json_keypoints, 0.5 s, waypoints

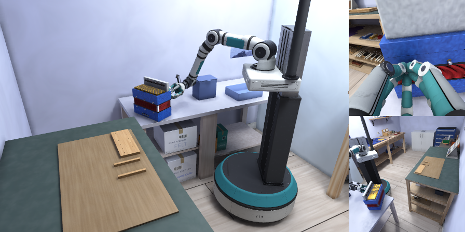R 665 -100 807, 56 81 -18, 33 -41 -85, 4, tips 0 -10 147, 9 -3 147, 5 8 148, -6 9 147, -10 -3 147. Base. Camera 403 1655 1510, 11 -89 -44, -99 -12 -1
{"arm": {"points": [597.6, -196.8, 828.2, 660.9, -94.7, 817.2, 668.7, -104.5, 797.0], "thumb": [0.0, -9.6, 147.0], "index": [8.8, -2.8, 147.0], "middle": [5.4, 8.0, 147.7], "ring": [-6.0, 8.5, 147.2], "little": [-10.0, -3.3, 147.1]}, "base": [0.0, 0.0, 0.000]}

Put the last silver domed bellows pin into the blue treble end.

{"arm": {"points": [600.4, -192.6, 827.2, 664.3, -91.3, 814.6, 670.8, -99.5, 797.5], "thumb": [0.0, -3.2, 143.7], "index": [-1.4, -1.0, 141.0], "middle": [-1.6, 0.0, 141.7], "ring": [0.1, 1.6, 142.2], "little": [-0.7, -0.1, 141.9]}, "base": [0.2, 0.1, 0.000]}
